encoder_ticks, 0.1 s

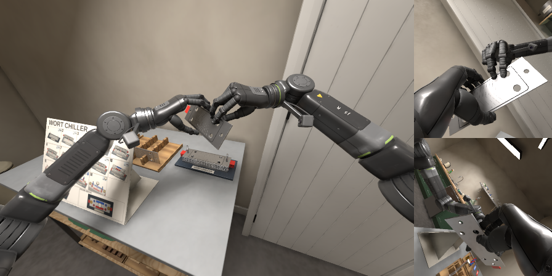R joints 107 33 -69 71 -23 68 95, 554 -23 326, 9 76 -65, -43 61 66, 0, tips 14 40 124, 23 54 126, 2 53 125, -10 43 56, -22 42 51. L joints 84 38 -46 98 103 -32 -20, 594 21 304, 34 -75 -57, -27 50 -82, 65, tips 15 -7 125, 21 -87 125, 4 -88 125, -12 -87 122, -28 -84 109. Torso joints 143. Base. Head 1 18. Camera 208 1 479, 85 1 -52, 1 -100 0
3263,2425,1266,2859,1791,2825,3131,0,14,40,124,23,54,126,2,53,125,-10,43,56,-22,42,51,2999,2480,1522,3167,3220,1679,1826,65,15,-7,125,21,-87,125,4,-88,125,-12,-87,122,-28,-84,109,143,0,0,2048,2055,2256

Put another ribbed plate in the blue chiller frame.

3263,2425,1266,2859,1791,2824,3130,1,15,39,124,24,56,126,6,55,125,-11,43,56,-22,42,51,2998,2480,1522,3168,3221,1679,1826,50,16,-25,124,21,-76,125,4,-84,125,-12,-85,122,-28,-85,109,143,0,0,2048,2055,2256
